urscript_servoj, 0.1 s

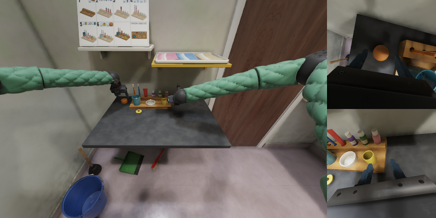R joints 109 35 -122 111 33 -49 -86, 880 -66 87, 79 20 -57, 25 -97 0, 49. L joints 107 45 -119 86 85 -55 -136, 972 348 69, 42 0 -91, 0 -100 0, 75. Torso joints 538. Base. Head 0 34. Camera 152 2 514, 82 0 -57, 0 -100 0
servoj([1.9029, 0.6048, -2.1336, 1.9337, 0.5781, -0.8483, -1.4963]) # right
rq_move(141) # right
servoj([1.8714, 0.7902, -2.0739, 1.5069, 1.4888, -0.9583, -2.3763]) # left
rq_move(80) # left
set_torso([0.538])
set_base([0.000, 0.000, 0.0000])
set_head([0.0001, 0.6016])

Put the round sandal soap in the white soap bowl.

servoj([1.8600, 0.7868, -2.0726, 1.4979, 1.4867, -0.9511, -2.3787]) # left
rq_move(87) # left
set_base([0.000, 0.000, 0.0001])
